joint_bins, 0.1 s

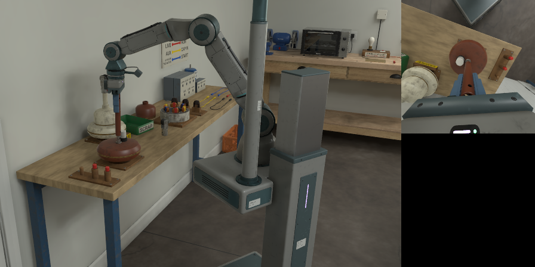R joints -56 28 -14 84 7 68 -15, 437 402 226, 1 1 -100, -84 54 0, 21. Torso joints 471. Base. Camera -1016 1000 667, 78 -53 -33, -56 -83 2

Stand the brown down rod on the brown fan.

127 129 128 129 127 126 130 0 128 128 128 128
